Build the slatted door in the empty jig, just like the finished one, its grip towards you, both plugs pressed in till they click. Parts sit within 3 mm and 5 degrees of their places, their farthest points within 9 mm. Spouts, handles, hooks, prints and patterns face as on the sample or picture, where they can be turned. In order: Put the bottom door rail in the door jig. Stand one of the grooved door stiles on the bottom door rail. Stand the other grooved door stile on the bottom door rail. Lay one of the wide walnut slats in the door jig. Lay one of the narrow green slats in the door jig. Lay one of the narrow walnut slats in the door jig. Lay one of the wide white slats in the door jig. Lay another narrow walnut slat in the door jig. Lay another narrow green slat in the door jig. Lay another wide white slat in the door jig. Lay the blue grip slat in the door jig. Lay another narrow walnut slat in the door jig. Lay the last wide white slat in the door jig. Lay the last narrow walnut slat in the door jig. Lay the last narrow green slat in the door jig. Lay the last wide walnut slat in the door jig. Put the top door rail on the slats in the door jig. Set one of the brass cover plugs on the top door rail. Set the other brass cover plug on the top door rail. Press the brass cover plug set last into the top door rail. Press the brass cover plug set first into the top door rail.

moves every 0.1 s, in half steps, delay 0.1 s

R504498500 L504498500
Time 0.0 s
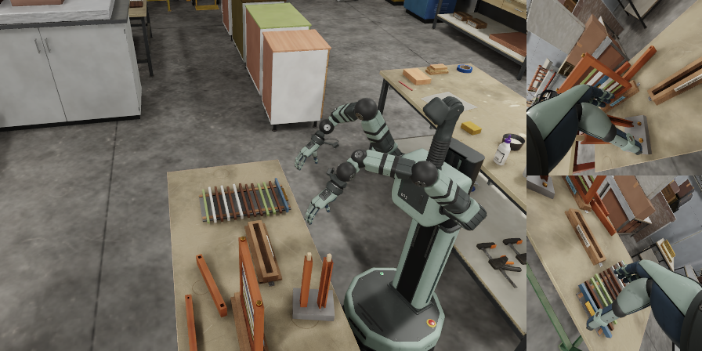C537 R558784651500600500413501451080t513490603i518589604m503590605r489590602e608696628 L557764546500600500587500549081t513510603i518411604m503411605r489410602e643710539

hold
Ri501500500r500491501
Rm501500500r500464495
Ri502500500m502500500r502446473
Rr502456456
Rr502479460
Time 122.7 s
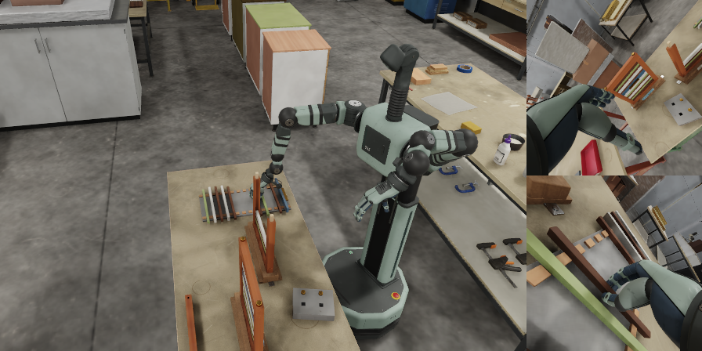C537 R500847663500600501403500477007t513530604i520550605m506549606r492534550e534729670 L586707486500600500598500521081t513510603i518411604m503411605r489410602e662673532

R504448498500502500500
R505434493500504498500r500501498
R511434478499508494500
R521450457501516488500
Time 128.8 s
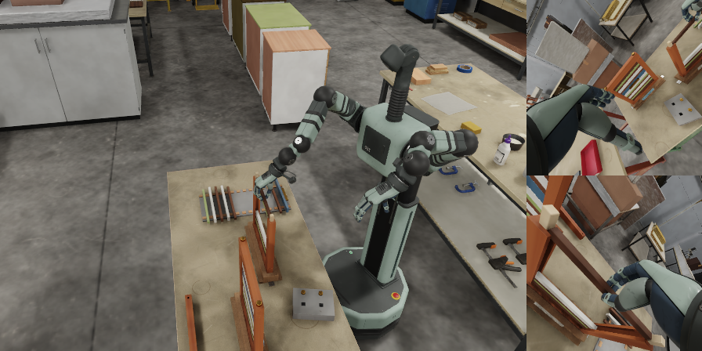C537 R506770575502600503403502474007t512529604i519549605m505549605r492536546e566683630 L586707486500600500598500521081t513510603i518411604m503411605r489410602e662673532

R501542506497500504500
R500562504497500504500
R500574504495498505500
R502580504497498504500
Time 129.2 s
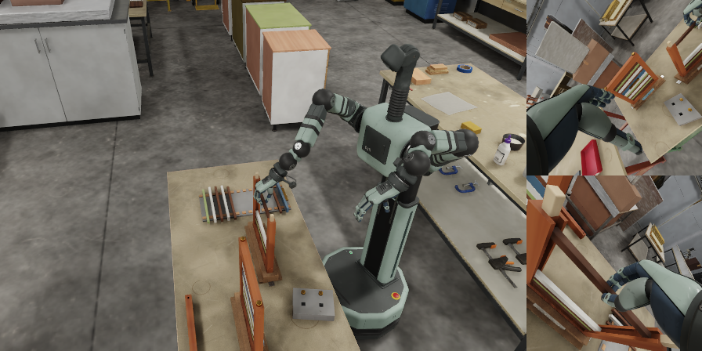C537 R506776575500600502403500474007t512529604i519549605m505549605r492536546e564687628 L586707486500600500598500521081t513510603i518411604m503411605r489410602e662673532

R502580504
R502580504498500502500
R500578504m500494497
R500574504
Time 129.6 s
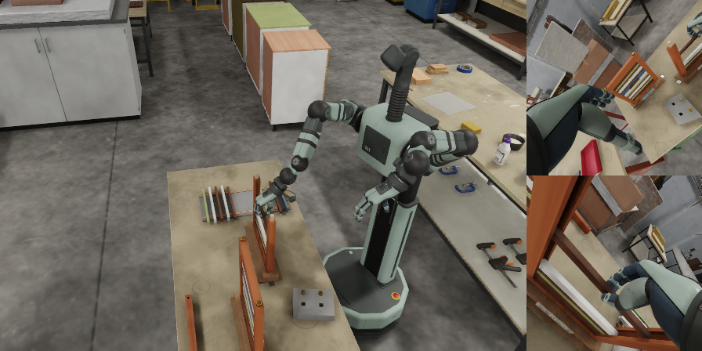C537 R507794575497600500404497473007t512529604i519549605m505549605r492536546e560699624 L586707486500600500598500521081t513510603i518411604m503411605r489410602e662673532

R500568504
R500556504
R500538502e490542497
R502518502e492526501
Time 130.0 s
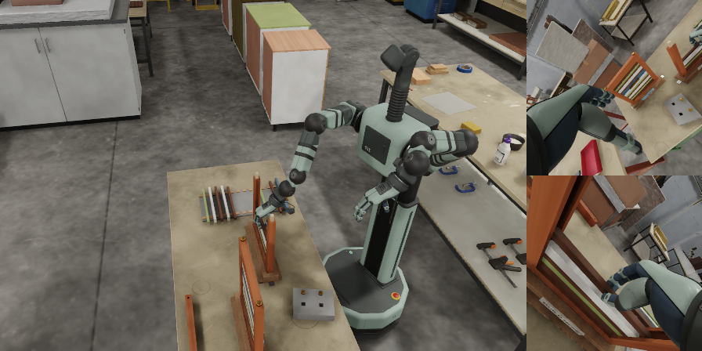C537 R507810575497600499404497473007t512529604i519549605m506549605r492536546e558710622 L586707486500600500598500521081t513510603i518411604m503411605r489410602e662673532

Re496512500
hold
hold
hold
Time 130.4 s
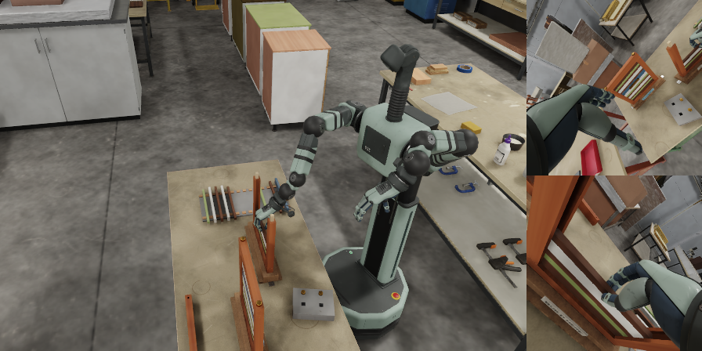C537 R507814575497600499404497473007t512529604i519549605m506549605r492536546e556713622 L586707486500600500598500521081t513510603i518411604m503411605r489410602e662673532

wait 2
R500498504t501506499i500497499m500497499
R500496504t499500500i500499500m500499500
Rt500499500i500501500m500501500
R500492504
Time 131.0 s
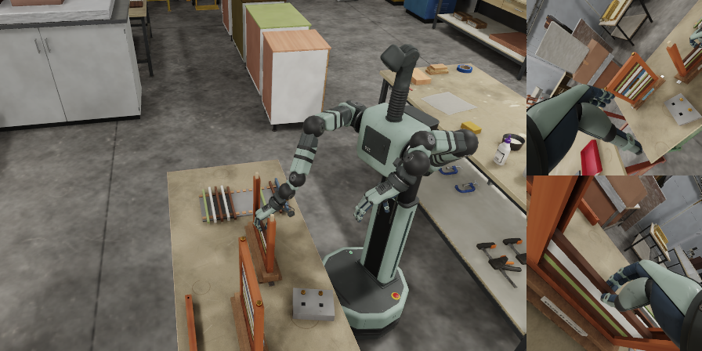C537 R507814575497600499404497473009t512528604i520550605m506549605r492536546e556713622 L586707486500600500598500521081t513510603i518411604m503411605r489410602e662673532

R503474506t500500499i500501500m500501500
R509458509t500499500i500502500m500501500
R525462523m500502500
R539472541502498498500t500499500
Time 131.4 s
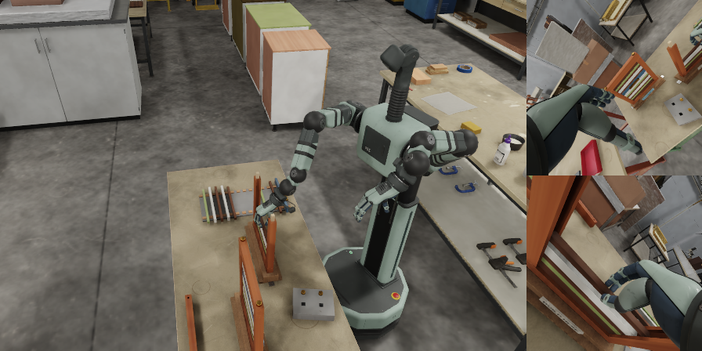C537 R508808576497600499404497473012t512527604i520552605m506551606r492536546e557708623 L586707486500600500598500521081t513510603i518411604m503411605r489410602e662673532

R540490560m500502500r500499503
R531508571502498500500t500499500i500501500r500499504
R521524584502496500500r500499504
R512534595r500499505
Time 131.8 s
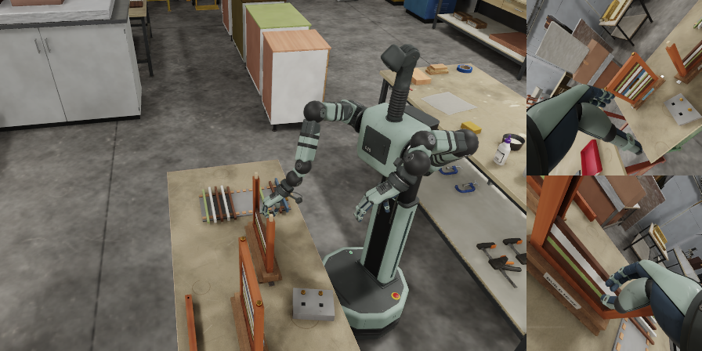C537 R515807590497600500404498471014t512526604i520553605m506553605r492535549e556699628 L586707486500600500598500521081t513510603i518411604m503411605r489410602e662673532

R511538601500498500500r500499505
R509538604500498500500
R505538606
R501538605r500500501
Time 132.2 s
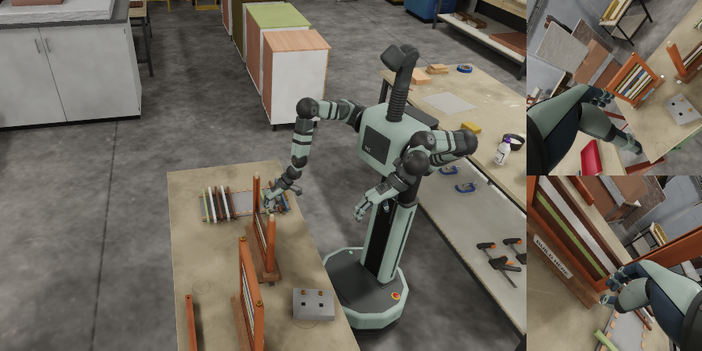C537 R517814610498600500405498470015t512526604i520553605m506553605r492534554e550700636 L586707486500600500598500521081t513510603i518411604m503411605r489410602e662673532

R497538605
R491536606500502500500
R485536607500504500500
R481534605500506500500
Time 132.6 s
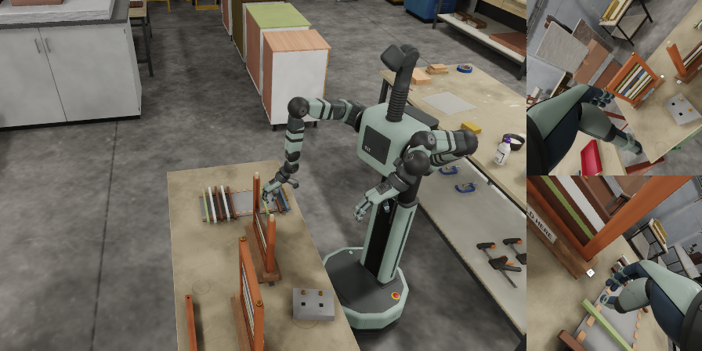C537 R516822632498600500404498471015t512526604i520553605m506553605r492534555e542705648 L586707486500600500598500521081t513510603i518411604m503411605r489410602e662673532

R479534603500506500500
R476534600500506500500
R481538587500506500500
R484544568500504500500
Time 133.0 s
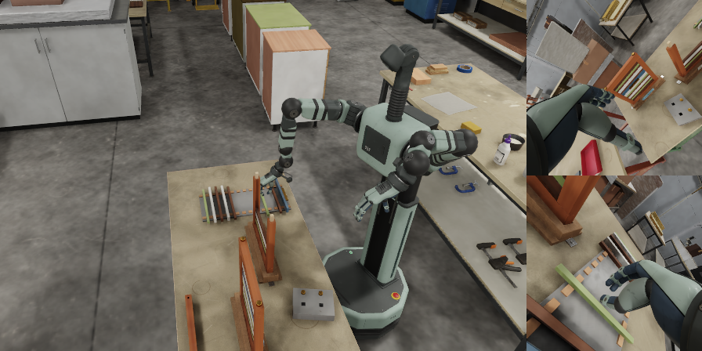C537 R510831657498600500403498476015t512526604i520553605m506553605r492534555e536713660 L586707486500600500598500521081t513510603i518411604m503411605r489410602e662673532

R491544541
R498538518500502502500
R502522504
hold
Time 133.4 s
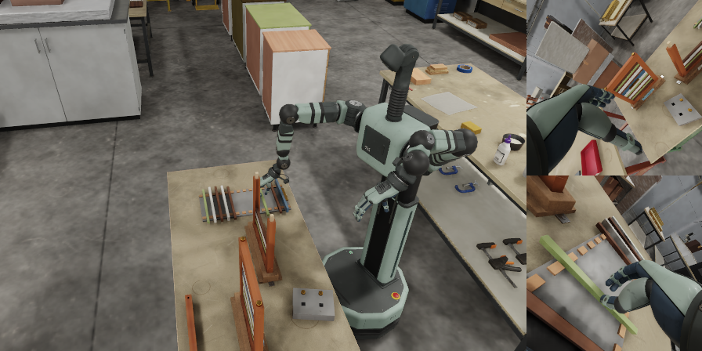C537 R508840665498600500403498478015t512526604i520553605m506553605r492534555e534723665 L586707486500600500598500521081t513510603i518411604m503411605r489410602e662673532

R502498500500500500500
hold
hold
hold
hold
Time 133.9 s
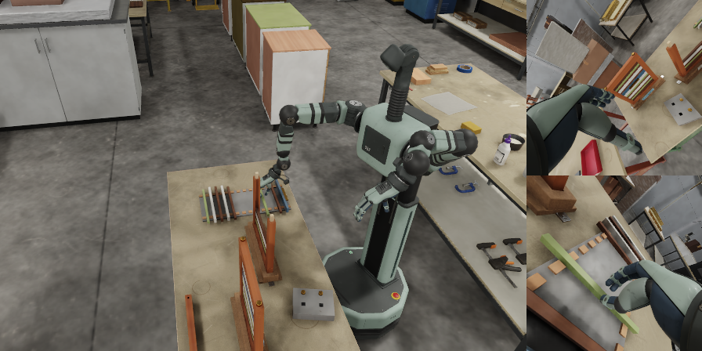C537 R508841664498600500403498478015t512526604i520553605m506553605r492534555e534724665 L586707486500600500598500521081t513510603i518411604m503411605r489410602e662673532

hold
hold
R502500498
hold
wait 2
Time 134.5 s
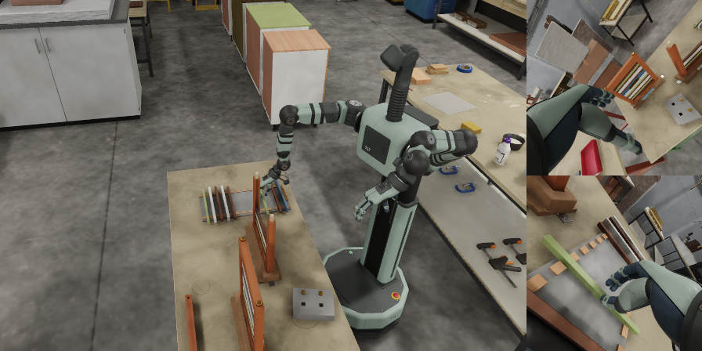C537 R508841664498600500403498478015t512526604i520553605m506553605r492534555e534724665 L586707486500600500598500521081t513510603i518411604m503411605r489410602e662673532

R502504498
R501510494500500498500
R501516494
R500518498
R500518500
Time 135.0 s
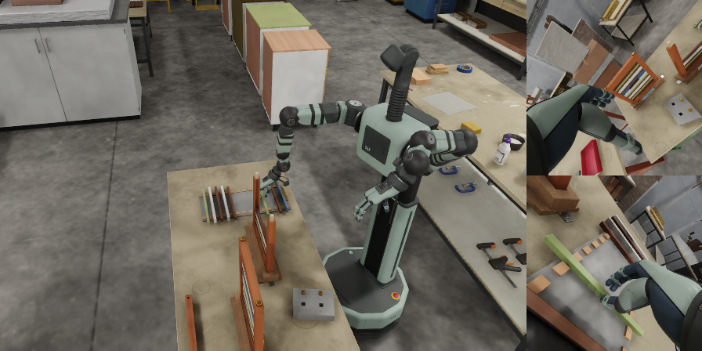C537 R508842663499600500403499478015t512526604i520553605m506553605r492534555e534726664 L586707486500600500598500521081t513510603i518411604m503411605r489410602e662673532

R502516502
hold
hold
hold
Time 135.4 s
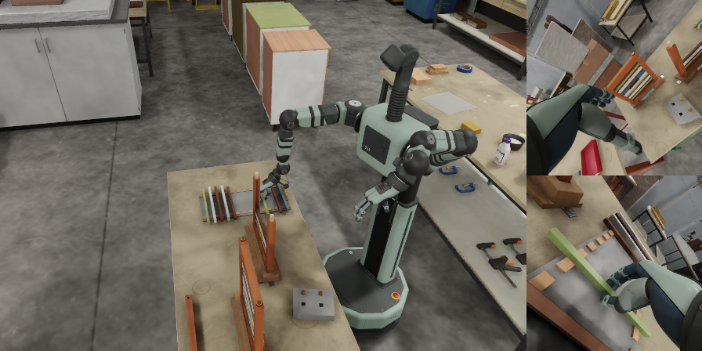C537 R508846663499600501403499478015t512526604i520553605m506553605r492534555e534729664 L586707486500600500598500521081t513510603i518411604m503411605r489410602e662673532

Rt500503500i500497500m499496500
Rt500504500i500496500m499495500
Rt500504500i500495500m500494500
Ri500495500
Rt501501500i500499500m500499499
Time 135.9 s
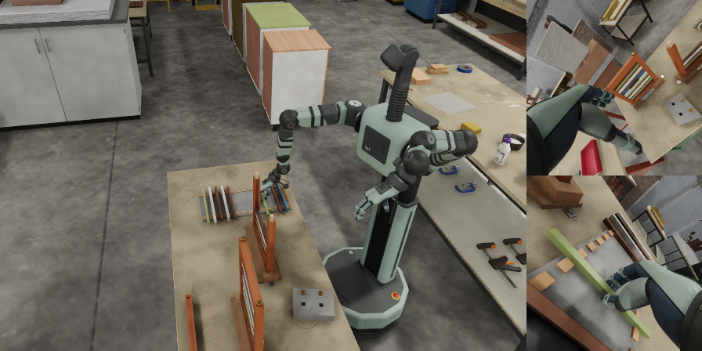C537 R508846663499600500403499478010t512528604i520551605m505550606r492534555e534729664 L586707486500600500598500521081t513510603i518411604m503411605r489410602e662673532

R502500502t501506498i500498499m500497498
Rt501512496i499497498m499495497r500500498
Rt501514495i499495498m499493497
Rr500500497
Ri499494498
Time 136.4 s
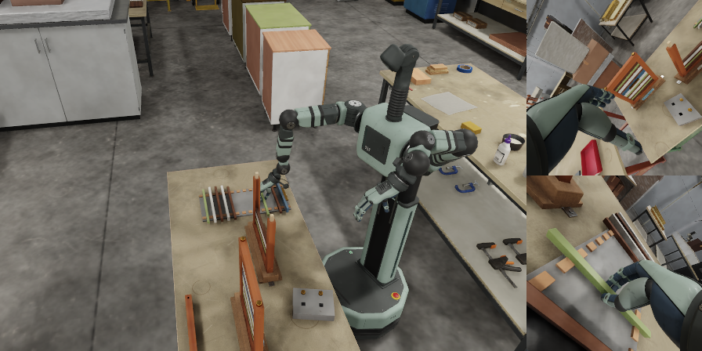C537 R508846663499600500403499478008t512529604i520549605m505549605r492534554e534729664 L586707486500600500598500521081t513510603i518411604m503411605r489410602e662673532

Rr500500498
Rr500500498
hold
R500488502r500500498
R502468500
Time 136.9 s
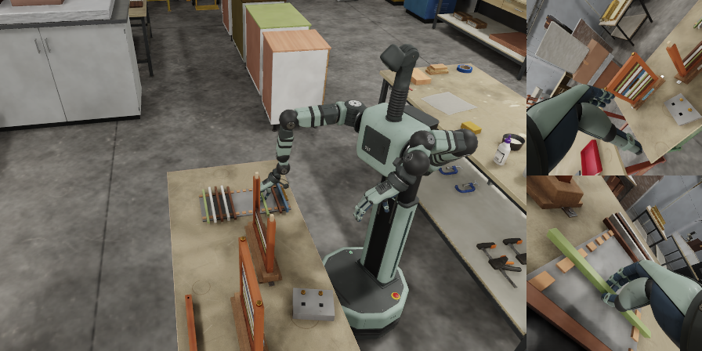C537 R508846663499600500403499478007t512529604i520549605m505549605r492534551e534729664 L586707486500600500598500521081t513510603i518411604m503411605r489410602e662673532

R504446498500502500500t501511496r500500498
R505432491500504498500
R511440474501508492500
R518460453502516488500r500501499
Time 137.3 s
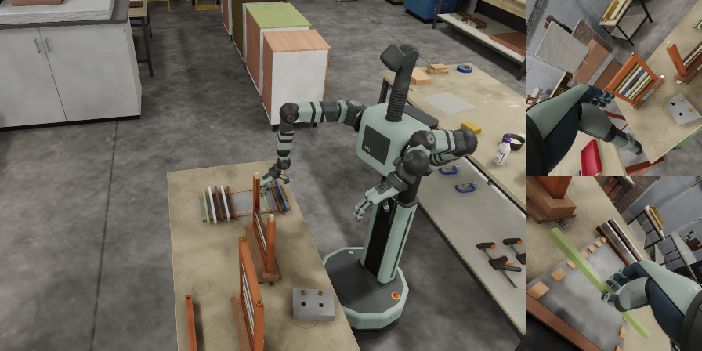C537 R508836662499600500402499479007t512529604i520549605m505549605r492534549e534718664 L586707486500600500598500521081t513510603i518411604m503411605r489410602e662673532

R524470433502522484500
R526466420504522483500
R524456414502518488500
R520444415501510492500r500501499
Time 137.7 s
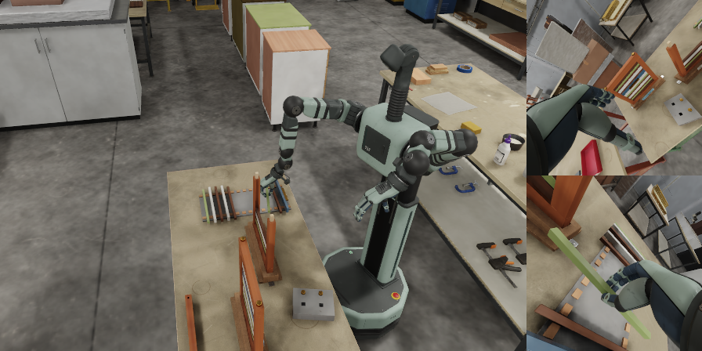C537 R513828648510599502401511493007t512529604i520549605m505549605r492535548e538708656 L586707486500600500598500521081t513510603i518411604m503411605r489410602e662673532

R514438422501504496500
R514434422
R512432422
R508428422498498500500
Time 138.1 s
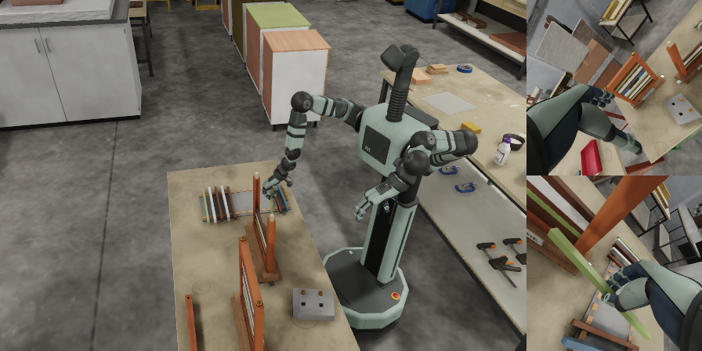C537 R517817632514599503401514498007t512529604i520549605m505549605r492536547e546697645 L586707486500600500598500521081t513510603i518411604m503411605r489410602e662673532

R505426423498496500500
R501426427500496500500
R497424428500494500500
R493422430500492498500
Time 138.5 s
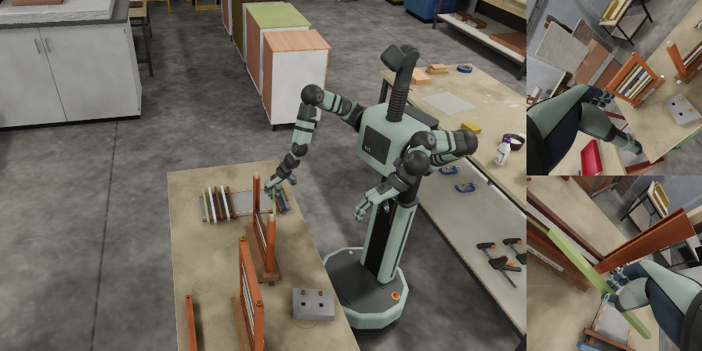C537 R518799613514599503401514496007t512529604i520549605m505549605r492536547e555686640 L586707486500600500598500521081t513510603i518411604m503411605r489410602e662673532

R488420435500492498500
R482418438498492500500
R480418440498490500500
R478418440500488500500
